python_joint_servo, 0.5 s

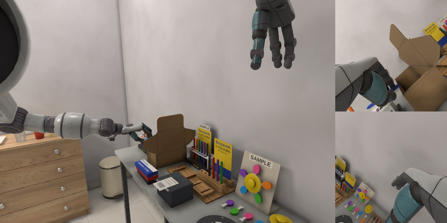R joints 2 120 12 117 93 -48 41, 601 -415 546, 0 0 -100, 100 0 0, 119, tips 21 -14 152, 30 130 154, 6 130 155. L joints 23 54 -33 99 9 -8 37, 713 316 120, 60 -16 -79, -70 38 -61, 5, tips 21 -46 153, 29 -70 155, 6 -72 154. Torso joints 552. Base. Camera 77 -639 542, 63 75 -21, 76 -65 -4
right.servo_j([0.032, 2.086, 0.209, 2.042, 1.628, -0.836, 0.714])
right.gripper.move(0.119)
right.move_thumb(0.021, -0.014, 0.152)
right.move_index(0.030, 0.130, 0.154)
right.move_middle(0.006, 0.130, 0.155)
left.servo_j([0.400, 0.940, -0.582, 1.734, 0.164, -0.144, 0.643])
left.gripper.move(0.005)
left.move_thumb(0.021, -0.046, 0.153)
left.move_index(0.029, -0.070, 0.155)
left.move_middle(0.006, -0.072, 0.154)
torso.move(0.552)
base.move(0.000, 0.000, 0.000)

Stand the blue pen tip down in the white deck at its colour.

left.servo_j([0.293, 0.788, -0.366, 1.739, 0.174, -0.157, 0.718])
left.gripper.move(0.000)
left.move_thumb(0.022, -0.056, 0.150)
left.move_index(0.029, -0.062, 0.152)
left.move_middle(0.006, -0.069, 0.153)
